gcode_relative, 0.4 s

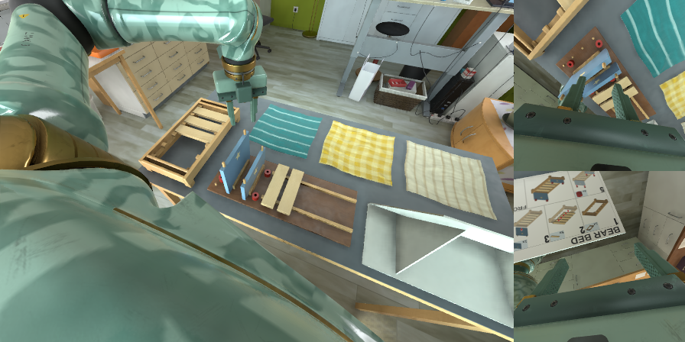R 478 -427 385, -20 -28 -94, 32 -93 21, 110. L 384 308 220, -1 0 -100, 79 -61 -1, 45. Base. Head 37 56. Camera 97 43 545, 44 34 -83, 60 -80 0

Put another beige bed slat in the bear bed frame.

T2 G91 G1 X1.3 Y-70.5 Z-2.3 A-0.1 B-0.3 C-14.9 S44.8
